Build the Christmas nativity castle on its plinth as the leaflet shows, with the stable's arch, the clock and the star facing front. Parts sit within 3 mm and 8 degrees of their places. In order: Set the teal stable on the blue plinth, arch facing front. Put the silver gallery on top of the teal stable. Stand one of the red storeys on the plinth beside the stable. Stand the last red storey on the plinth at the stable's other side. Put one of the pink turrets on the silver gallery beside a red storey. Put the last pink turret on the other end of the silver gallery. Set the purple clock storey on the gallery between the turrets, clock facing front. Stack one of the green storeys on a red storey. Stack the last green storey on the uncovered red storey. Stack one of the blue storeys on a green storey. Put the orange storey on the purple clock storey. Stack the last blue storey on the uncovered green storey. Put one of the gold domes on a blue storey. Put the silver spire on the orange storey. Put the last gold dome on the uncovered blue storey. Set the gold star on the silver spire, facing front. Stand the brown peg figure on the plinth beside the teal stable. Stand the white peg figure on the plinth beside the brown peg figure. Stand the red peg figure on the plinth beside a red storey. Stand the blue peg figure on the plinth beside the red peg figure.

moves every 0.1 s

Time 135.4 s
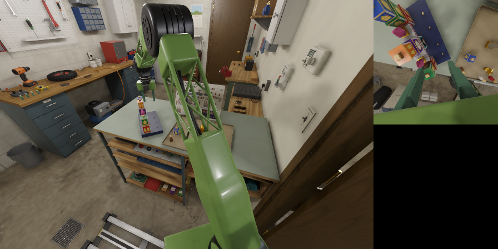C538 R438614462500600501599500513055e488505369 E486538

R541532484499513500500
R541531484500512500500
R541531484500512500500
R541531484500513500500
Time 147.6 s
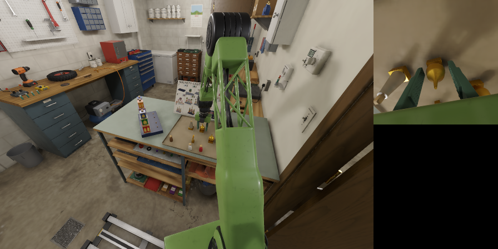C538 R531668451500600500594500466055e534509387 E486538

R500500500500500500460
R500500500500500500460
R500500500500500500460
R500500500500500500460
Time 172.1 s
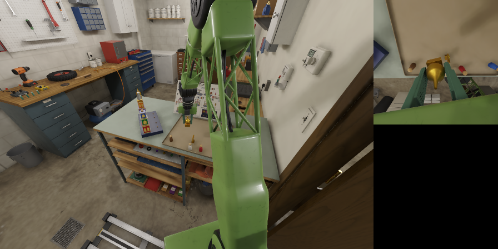C538 R503637430500600500600500491037e519488355 E486538

R452482509500492501500
R452482510500492501500
R452482510500492500500
R452482509500492500500
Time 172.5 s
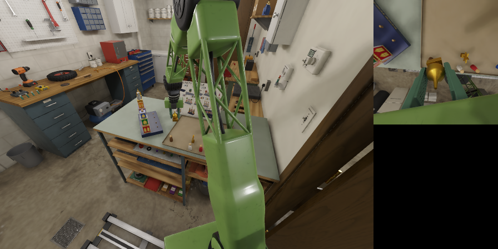C538 R479628434501600500600499504037e510488353 E486538

R452481509500492501500
R452481509500491501500
R452482509500491500500
R452483509500492500500
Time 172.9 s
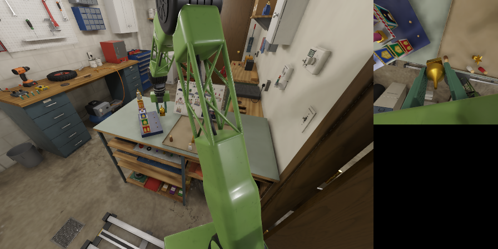C538 R461621438500600500599500516037e500491353 E486538

R452482510500492501500
R452482510500492501500
R452483509500492500500
R454486509501492500500
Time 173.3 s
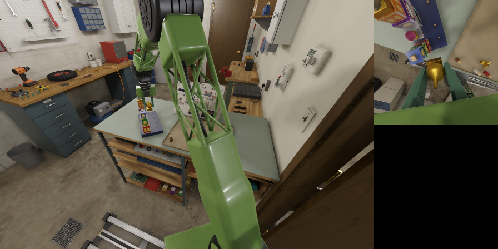C538 R437612442501600499596500529037e490495355 E486538

R458491508501493501500
R473503505500496501500
R489514502500498500500
R499511500
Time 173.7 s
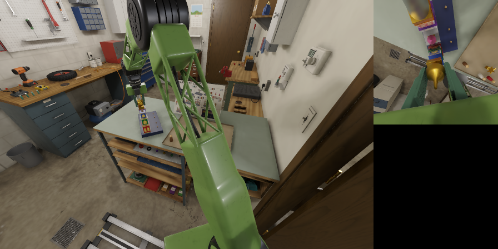C538 R425612444500600500594500535037e483499357 E486538

hold
hold
hold
hold
R501504500
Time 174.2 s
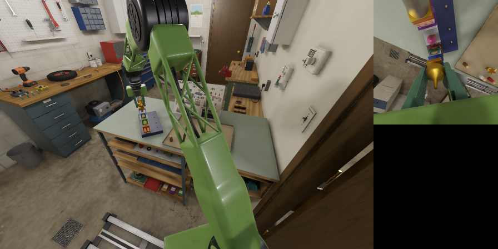C538 R425614444500600500593500536037e483500358 E486538

R501508500500499500500
R501509501
R501507500
R500507500
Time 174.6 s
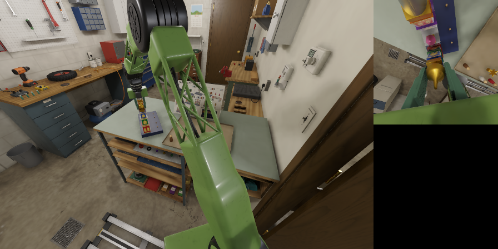C538 R426617444500600500593500537037e483500359 E486538

R499507500
R499505501
R500501500
hold
hold
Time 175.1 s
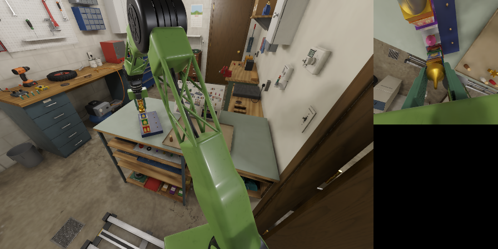C538 R425619444500600500593500537037e482501359 E486538

R500501500500500500514
hold
hold
hold
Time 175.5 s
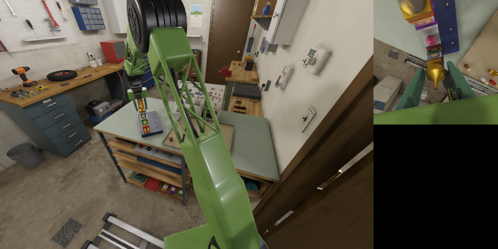C538 R425619444500600500593500537051e482501359 E486538

R501494500
R501485500
R504474494500502500500
R509468486500506500500
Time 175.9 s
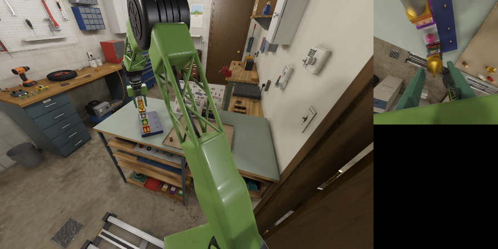C538 R426613443500600500593500535051e484499357 E486538

R515480477500509500479
R521505471500512500500
R525526469499514500500
R529531471499513500500
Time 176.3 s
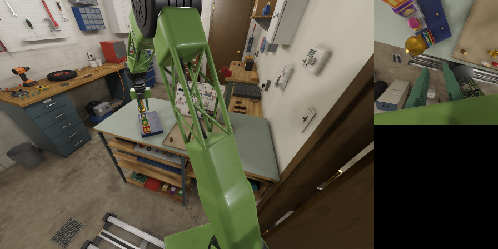C538 R436615430500600500599500517030e490492349 E486538

R534530476500512500500
R539529481500511500500
R542527485500510500500
R544524489500509500500
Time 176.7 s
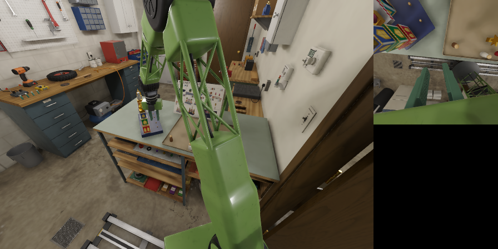C538 R453627423500600501600500501030e496488347 E486538

R547520493500509500500
R549519497499508499500
R549518498499507499500
R549517499500506500500
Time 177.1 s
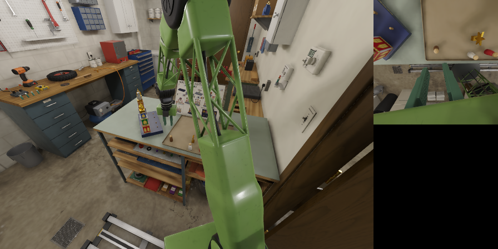C538 R474635421500600500599500489030e505487349 E486538

R550516499500506500500
R550517499500507499500
R549517499500507499500
R549517499500506500500
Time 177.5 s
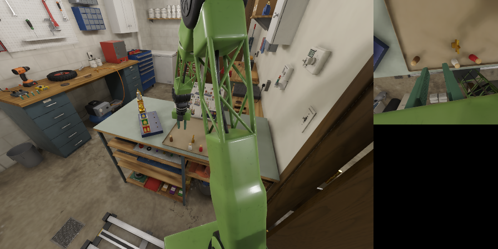C538 R493642421500600500598500480030e515487353 E486538

R547518499500506500500
R543521499500506499500
R531521500500504499500
R516521500
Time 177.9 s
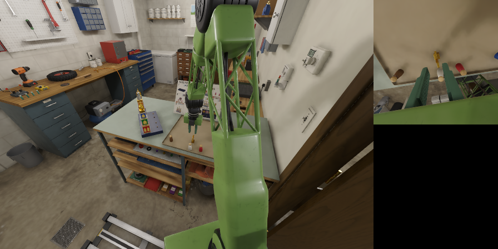C538 R512652421500600500596500472030e523490359 E486538

R504516500
hold
hold
hold
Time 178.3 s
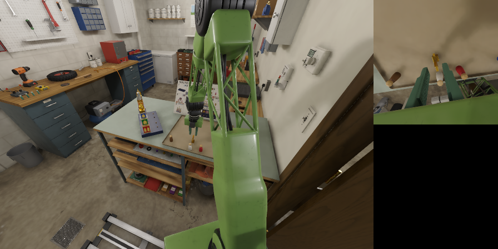C538 R512655421500600500596500472030e523492363 E486538

hold
R500500500
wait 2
R500509500
R500517500
R500523501
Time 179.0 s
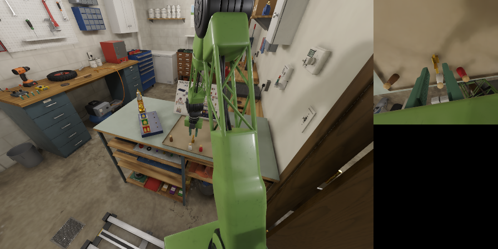C538 R512658421500600500596500472030e523494366 E486538

R500523500
R500523500
R500523500
R500521500
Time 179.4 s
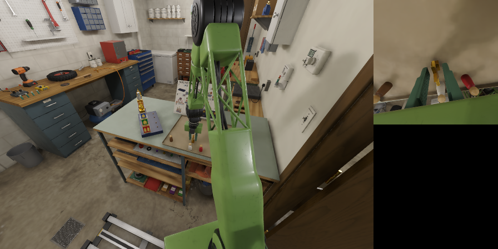C538 R512667421500600500596500472030e521500374 E486538

R500518500
R500510500
hold
hold
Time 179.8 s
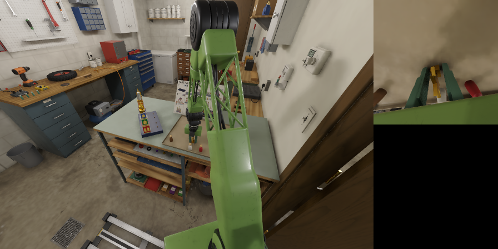C538 R512673421500600500596500472030e520503378 E486538

R500500500500500500470
hold
hold
hold
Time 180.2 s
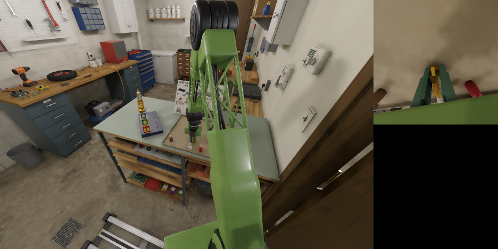C538 R512673421500600500596500472018e520503378 E486538

R500498500
R500491500
R500484500
R500478499
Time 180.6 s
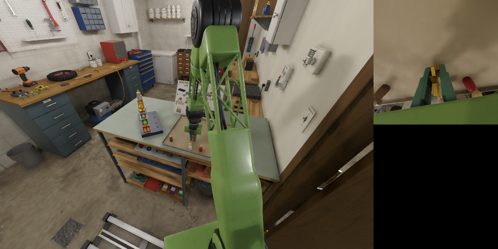C538 R512668421500600500596500472018e521501375 E486538

R500477500
R500484500
hold
hold
hold
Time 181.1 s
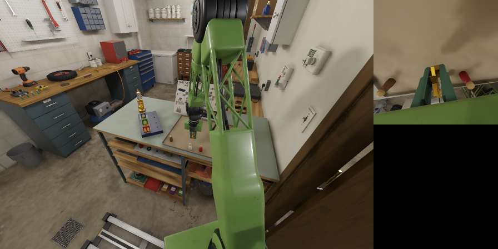C538 R512663421500600500596500472018e522497370 E486538

R494494505500499500500
R487486512500497500500
R479477519500494500500
R473471524500492500500
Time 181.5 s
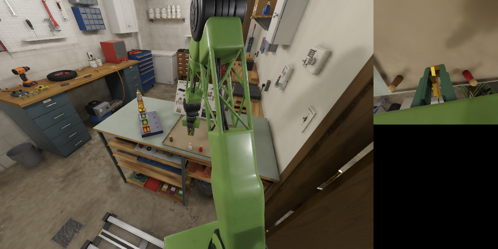C538 R507657425500600500597500477018e520495367 E486538

R469468526500492500500
R469467527500492500500
R468467527500492501500
R467467526500491501500
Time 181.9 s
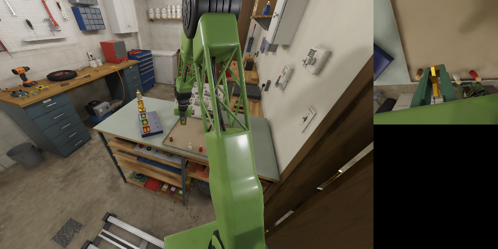C538 R493643437500600500599500489018e515493363 E486538

R466468525501491500500
R465469525501492500500
R463470523500492500500
R462470522500492500500
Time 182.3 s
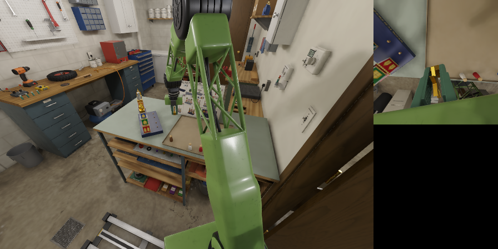C538 R478629447500600500600500502018e508494362 E486538

R461471520500493500500
R460471519500493501500
R459472518500493501500
R458473517500493500500
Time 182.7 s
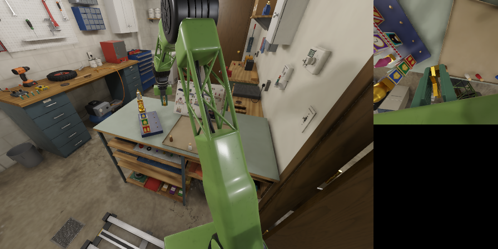C538 R463618455500600500599500512018e501497363 E486538

R457474515500493500500
R456475514501493500500
R456474514501493501500
R455475514500493501500
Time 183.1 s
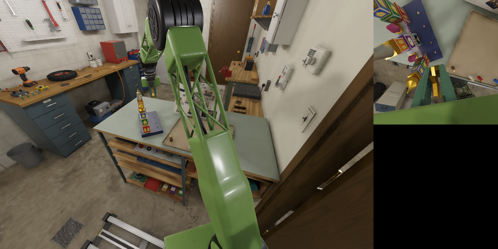C538 R442605462500600500597500523018e492501366 E486538

R456475514500493500500
R456475514500494500500
R457477514500494500500
R460484513500494500500
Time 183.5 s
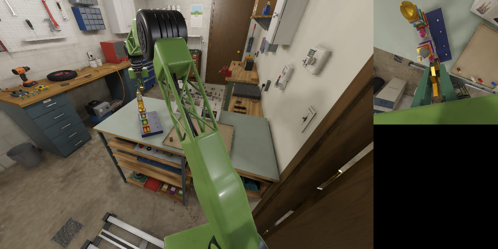C538 R423594468500600500594500533018e481509371 E486538

R474499508500496500500
R490513504
R499512501
hold
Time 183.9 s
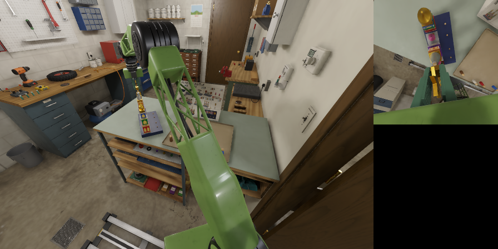C538 R416596470500600500593500536018e476514374 E486538

hold
R500500500
hold
hold
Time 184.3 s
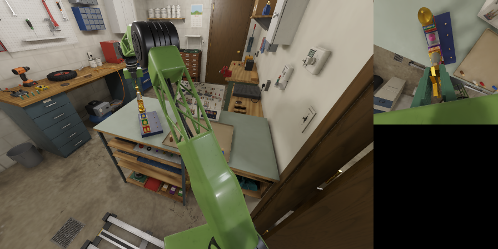C538 R416596470500600500593500536018e476514374 E486538

hold
R500503500
R500507500
R500508500
R500508501
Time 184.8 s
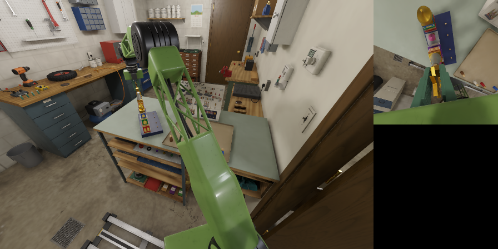C538 R416598470500600500593500536018e476515374 E486538

R500507501
R500508501
hold
hold
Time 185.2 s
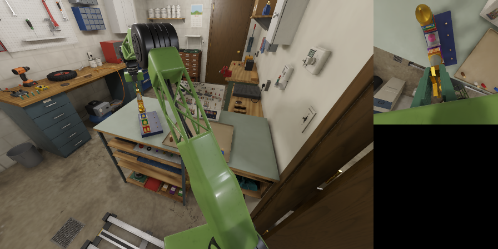C538 R416601470500600500593500536018e476515374 E486538

hold
R500500500500500500512
hold
hold
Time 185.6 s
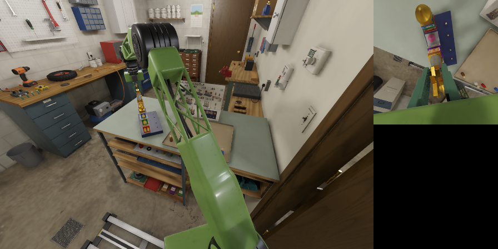C538 R416601470500600500593500536029e476515374 E486538

hold
R500494499
R500484499
R500471500
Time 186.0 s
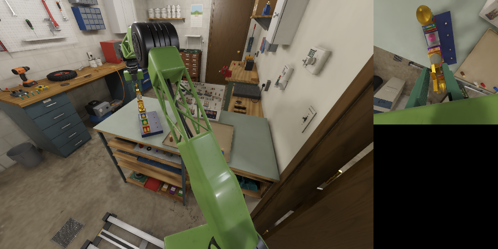C538 R416598470500600500593500536030e476514374 E486538

R500460500
R507460495501498501506
R518471485502495501500
R527491479503493501500
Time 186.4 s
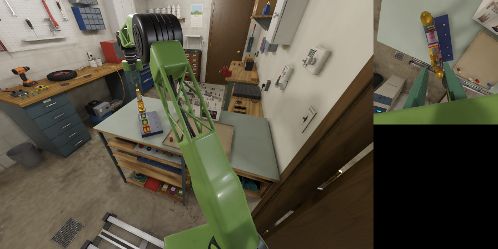C538 R419583467499600501592500539036e480508369 E486538

R530515477504492502500
R531531476504492502500
R531534475504492502500
R530534476503492502500
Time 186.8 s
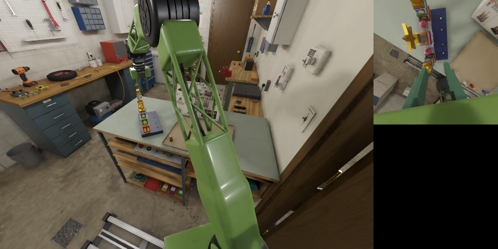C538 R432593457496600507586500550036e491496357 E486538

R530534476503493502500
R530534476503493502500
R530533475503492502500
R530534476503492502500
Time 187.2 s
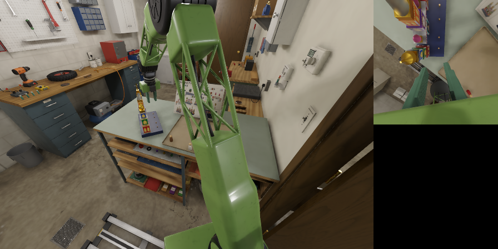C538 R445608447491599511580500560036e499489350 E486538

R530535476503492502500
R530534476503492503500
R529534476503493503500
R530534476503493502500
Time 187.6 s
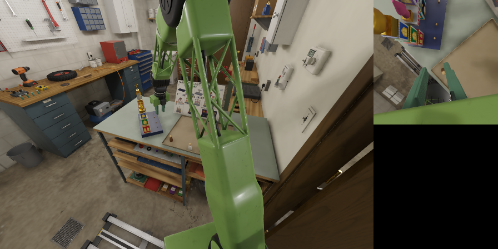C538 R457621437486598515573500568036e505486347 E486538

R530534475502492502500
R527536477502493503500
R523538481502494502500
R516541486501495501500
